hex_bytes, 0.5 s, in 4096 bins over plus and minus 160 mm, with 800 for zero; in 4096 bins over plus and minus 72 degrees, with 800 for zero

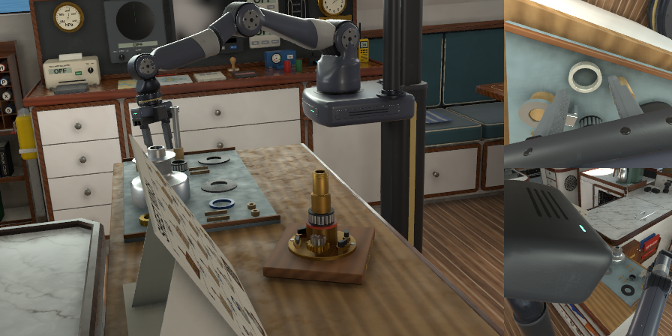R -280 460 1683, 12 98 -12, 69 0 72, 53. Base. Camera 1368, -2 30 95, 100 6 0

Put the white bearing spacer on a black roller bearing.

8377F090F800800800843800800800
